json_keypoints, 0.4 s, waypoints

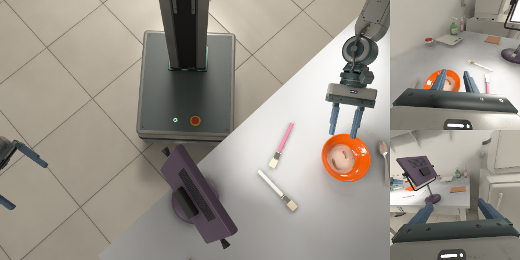R 535 -340 195, 53 83 -18, 83 -55 -5, 110. L 364 440 135, 92 -10 -39, -16 -98 -13, 42. Camera 578 66 1030, -22 -1 -97, -4 100 0
{"right": {"points": [471.1, -438.7, 216.7, 481.0, -303.8, 198.3, 589.3, -375.4, 191.2]}, "left": {"points": [253.9, 451.6, 181.3, 358.8, 409.5, 130.6, 368.8, 469.7, 138.9]}}

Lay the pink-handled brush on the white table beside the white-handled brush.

{"right": {"points": [471.1, -438.9, 216.7, 481.0, -304.0, 198.4, 589.3, -375.6, 191.4]}, "left": {"points": [236.6, 395.2, 143.3, 306.6, 328.2, 66.1, 332.0, 384.3, 64.9]}}
